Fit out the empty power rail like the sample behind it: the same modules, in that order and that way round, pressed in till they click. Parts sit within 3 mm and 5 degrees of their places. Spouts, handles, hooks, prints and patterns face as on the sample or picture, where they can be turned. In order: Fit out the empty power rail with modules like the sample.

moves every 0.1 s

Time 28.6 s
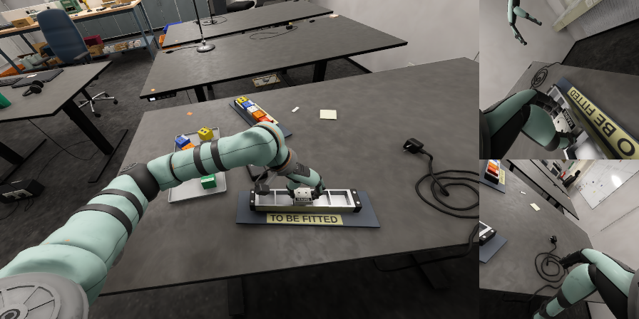C547 R594582283500600500542500591081t513490603i518589604m503590605e621528196 L523613316501600502401501511036t513486604i517438605m504438606e428583312

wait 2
L499498499t502476494i500516496m500509497
L499500499t501492499i500505499m500503499
Lt500501500i500499500m500499500
L498499499t500501500i500499500m500499500
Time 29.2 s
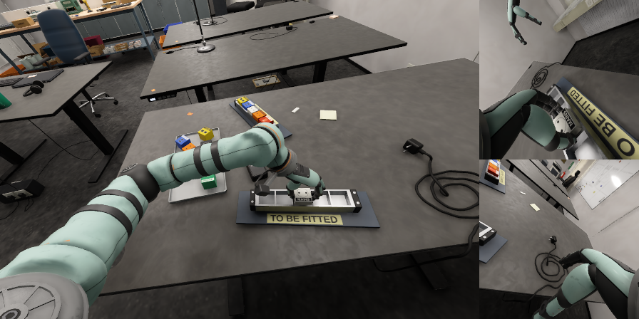C547 R595582283500600500542500591081t513490603i518589604m503590605e621528196 L524613316502600502401502511038t513487604i517437605m503437606e429584312

L499498499t500502500i500498500m500498500
Lt500502500i500498500m500498500
L499497499t500505500i500495500m500494500
L499495499t500508500i500490500m500490500
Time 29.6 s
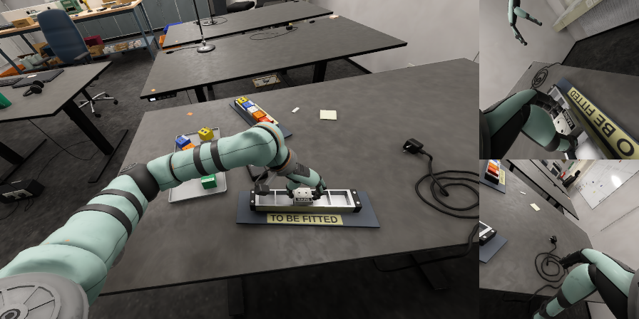C547 R595582283500600500542500591081t513490603i518589604m503590605e621528196 L524613316502600502401502511046t513491604i517433605m503432606e429583312

L499489499t500508500i500490500m500490499
L498482501500498500500
L493476507500490500500t500502500
L487473513499482500500m500499500e489486503
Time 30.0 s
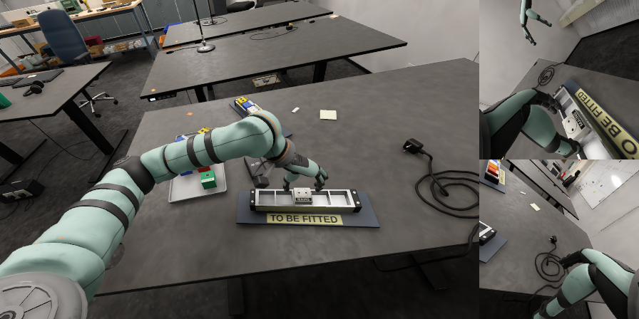C547 R595582283500600500542500591081t513490603i518589604m503590605e621528196 L521605318501600502400501500061t513498604i518424605m503424605e427579314

L480478519499478500500
L476485524500477499500
L474492526500477499500
L474495526499477500500
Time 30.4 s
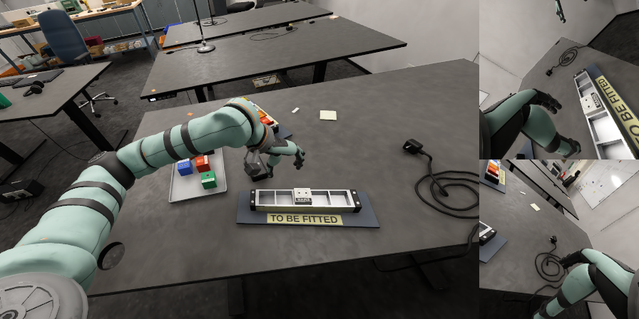C547 R595583283500600500542500591081t513490603i518589604m503590605e621528196 L511599329502600501406502465061t512497604i518424605m503424605e418573313

L474496526500477500500
L474497527500477500500
L474498527500477500500
L474499526500478500500
